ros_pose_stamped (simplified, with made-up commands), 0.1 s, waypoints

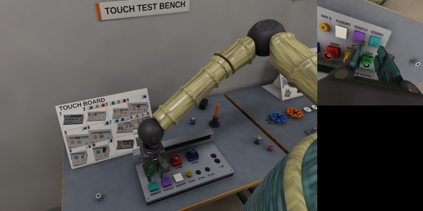R 510 170 105, 0 -1 -100, -4 100 -1, 34. Base. Camera 52 279 799, 76 -22 -61, -29 -96 -1
pose: {position: {x: 0.5102, y: 0.1702, z: 0.1050}, orientation: {x: -0.019, y: 1.000, z: -0.007, w: 0.002}}
gripper: {position: 0.0343}
base: {forward: 0.0000, left: 0.0000, turn_left: 0.000}

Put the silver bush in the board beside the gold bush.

pose: {position: {x: 0.5158, y: 0.2498, z: 0.1029}, orientation: {x: -0.024, y: 1.000, z: -0.003, w: 0.001}}
base: {forward: -0.0002, left: 0.0000, turn_left: 0.000}
